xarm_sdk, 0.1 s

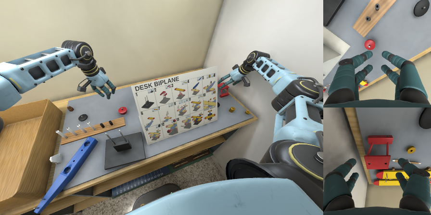R 536 -643 95, 37 0 -93, 1 100 0, 90, tips 19 -53 131, 19 53 131, -19 53 131, -19 -53 131. L 616 78 175, 9 -9 -99, 71 70 0, 19, tips 19 18 131, 19 -18 131, -19 -18 131, -19 18 131. Base. Head -21 50. Camera 126 -29 574, 59 -22 -77, -35 -94 0
right.set_servo_cartesian([536.1, -642.9, 95.2, -179.9, 21.9, 179.7])
right.set_gripper_position(682)
right.move_thumb(19.0, -52.8, 130.6)
right.move_index(18.6, 53.1, 131.2)
right.move_middle(-18.6, 53.1, 130.9)
right.move_ring(-18.6, -53.2, 131.1)
left.set_servo_cartesian([616.5, 78.2, 174.8, -179.8, 7.2, 134.7])
left.set_gripper_position(145)
left.move_thumb(18.6, 17.8, 130.9)
left.move_index(18.6, -17.5, 131.2)
left.move_middle(-18.6, -18.1, 131.2)
left.move_ring(-18.6, 17.7, 131.2)
base.move(0.0, 0.0, 0.0)
head.move(-20.7, 50.4)

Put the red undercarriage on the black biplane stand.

right.set_servo_cartesian([532.9, -642.6, 67.8, -180.0, 21.9, 179.7])
right.set_gripper_position(685)
right.move_thumb(18.9, -52.9, 130.6)
right.move_index(18.6, 53.5, 130.7)
right.move_middle(-18.6, 53.4, 130.8)
right.move_ring(-18.6, -53.5, 131.0)
left.set_servo_cartesian([616.3, 77.8, 174.9, -179.8, 7.2, 134.7])
left.move_thumb(18.6, 17.6, 131.4)
left.move_index(18.6, -17.9, 131.3)
left.move_middle(-18.6, -17.7, 131.7)
left.move_ring(-18.6, 17.8, 131.6)
base.move(-0.1, 0.2, 0.0)
